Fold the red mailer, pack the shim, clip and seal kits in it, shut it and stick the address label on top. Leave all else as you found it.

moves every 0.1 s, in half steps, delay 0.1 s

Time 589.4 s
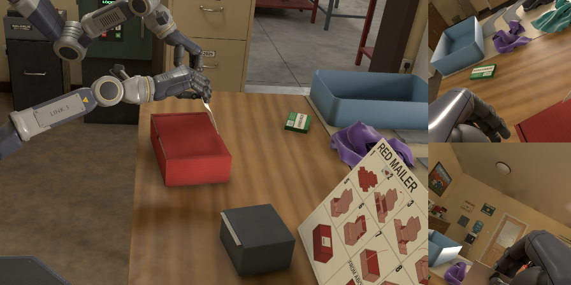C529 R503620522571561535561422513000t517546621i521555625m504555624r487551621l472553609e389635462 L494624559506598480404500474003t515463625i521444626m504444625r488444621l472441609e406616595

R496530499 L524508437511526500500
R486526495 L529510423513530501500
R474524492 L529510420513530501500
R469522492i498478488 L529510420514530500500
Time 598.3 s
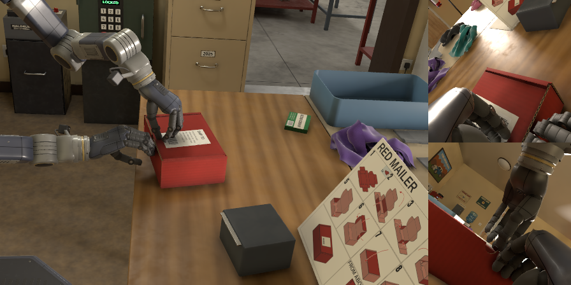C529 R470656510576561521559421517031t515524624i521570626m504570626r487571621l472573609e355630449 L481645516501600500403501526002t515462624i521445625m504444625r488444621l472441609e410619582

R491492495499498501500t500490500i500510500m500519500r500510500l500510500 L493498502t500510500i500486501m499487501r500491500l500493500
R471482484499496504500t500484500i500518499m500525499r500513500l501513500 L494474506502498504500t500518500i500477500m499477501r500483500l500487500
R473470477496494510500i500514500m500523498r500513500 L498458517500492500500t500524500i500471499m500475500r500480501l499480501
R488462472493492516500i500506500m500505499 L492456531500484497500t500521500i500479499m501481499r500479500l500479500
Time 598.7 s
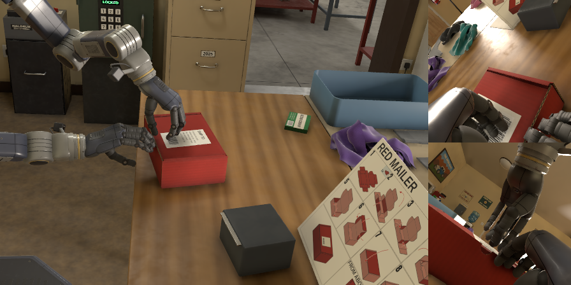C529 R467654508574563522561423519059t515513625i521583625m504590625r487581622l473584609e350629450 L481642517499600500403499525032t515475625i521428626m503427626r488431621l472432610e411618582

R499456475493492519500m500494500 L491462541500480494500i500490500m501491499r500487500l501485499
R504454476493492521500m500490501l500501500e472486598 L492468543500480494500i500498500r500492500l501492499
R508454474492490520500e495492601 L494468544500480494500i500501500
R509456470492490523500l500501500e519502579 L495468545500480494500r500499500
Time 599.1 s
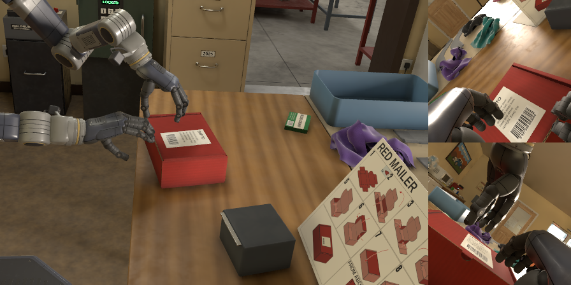C529 R467645503563575522570433527064t515508624i521586626m504587625r487586622l473586609e342625463 L479634525503600500401503511063t515492624i521414625m504414625r487414622l472412609e410618584

R516450463491488524500l500502500e552522541 L493466551500480494500
R524442449488486527500 L484460563500484494500
R535440437488482527500 L479458568498494493500e474506533
R546444428488480521500 L473462568500504492500e463508539
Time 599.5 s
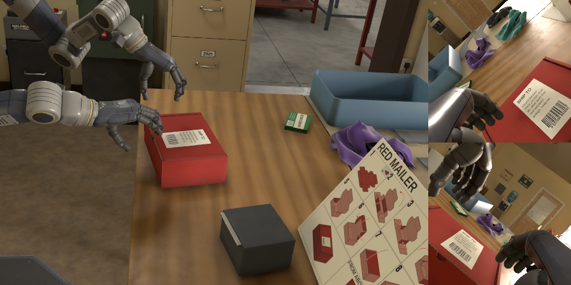C529 R471634493546586521577450539063t515508624i521585626m504586625r487586622l473589609e353630472 L477625538508600500400508498063t515492624i521414625m504414625r487414622l472412609e406619588

R552446425488478519500 L470466569501514493500
R553448424489476517500 L469468567501518493500
R556448424489476517500 L469468567500518492500
R558448425489476514500 L468468569500518492500
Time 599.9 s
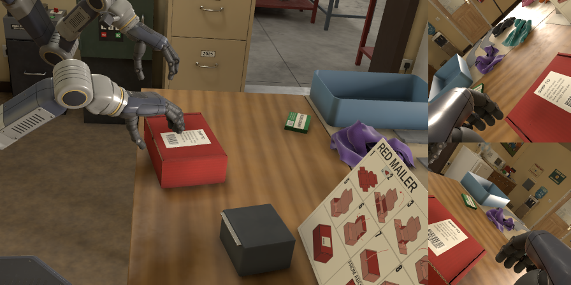C529 R482623477530594520575465555063t515508624i521585626m504586625r487586622l473589609e387635452 L472618553514599499401514508063t515492624i521414625m504414625r487414622l472412609e396622596

R558446425489478514500 L468468569500520492500
R555446425489478514500 L469470567498520493500
R540458447492484512500 L477476550500514494500
R518480476 L489488523
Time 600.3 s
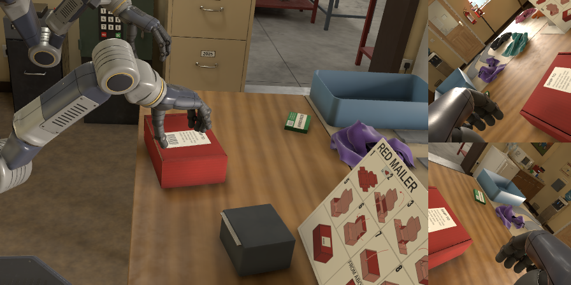C529 R494612461516598516568478570063t515508624i521585626m504586625r487586622l473589609e413622433 L466611568520598495404521521063t515492624i521414625m504414625r487414622l472412610e385624600

hold
L497500500
hold
hold
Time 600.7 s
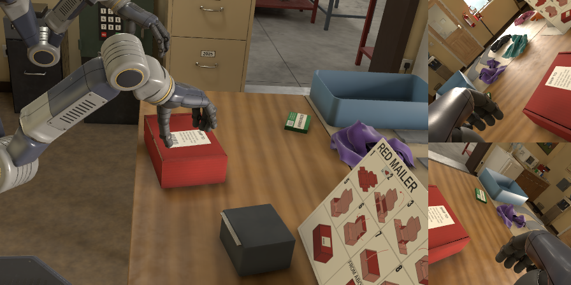C529 R495611459514598515567479571063t515508624i521585626m504586625r487586622l473589609e417618431 L465611569521598496405521523063t515492624i521414625m504414625r487414622l472412610e384624601

hold
R496498502
hold
hold
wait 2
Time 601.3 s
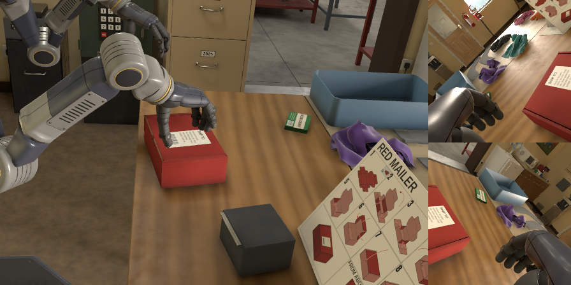C529 R495611459514598515568479571063t515508624i521585626m504586625r487586622l473589609e417619431 L465611569520598496405521523063t515492624i521414625m504414625r487414622l472412609e384624601

hold
hold
hold
hold
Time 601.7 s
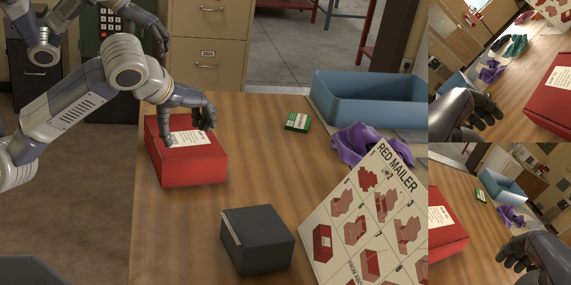C529 R495611459514598515568479571063t515508624i521585626m504586625r487586622l473589609e417619431 L465611569520598496405521523063t515492624i521414625m504414625r487414622l472412609e384624601

hold
hold
hold
hold
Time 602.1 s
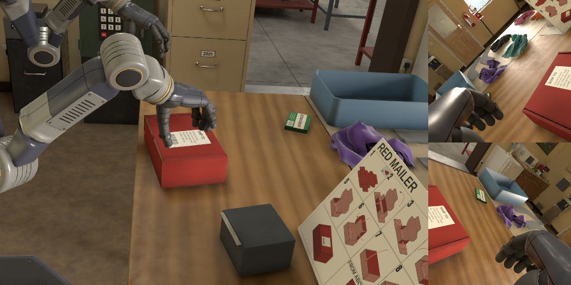C529 R495611459514598515568479571063t515508624i521585626m504586625r487586622l473589609e417619431 L465611569520598496405521523063t515492624i521414625m504414625r487414622l472412609e384624601

done
